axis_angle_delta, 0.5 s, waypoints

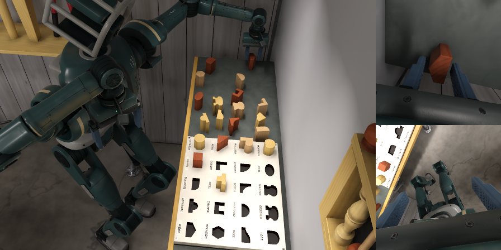R 290 -218 367, 0 0 -100, -35 -94 0, 110. L 328 662 58, 0 0 -100, -88 -47 0, 44. Base. Camera 783 -690 1124, -34 58 -74, 86 51 1

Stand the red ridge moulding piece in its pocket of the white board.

right position: 0.0 0.0 0.0
left position: 0.1 -0.1 -0.8; rotation: 0.40 -0.91 -0.06 0.1; gripper: 1.6
base: 0.0 0.0 0.0
